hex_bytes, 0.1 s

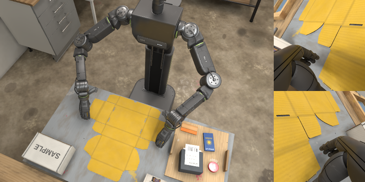R -328 1215 601, -6 99 14, 6 14 -99, 81, tips 13 -10 103, 18 89 104, 3 90 105, -11 90 102, -24 88 86. L 139 1214 417, 14 99 6, 72 -14 68, 81, tips 13 10 103, 18 -89 104, 3 -90 105, -11 -90 102, -24 -88 86. Base. Camera 2109, -1 85 53, 100 1 0

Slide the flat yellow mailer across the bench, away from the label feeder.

8038078268008008000008008008008008008008008008008008008008008008008007F9820800800800000800800800800800800800800800800800800800800800800800800
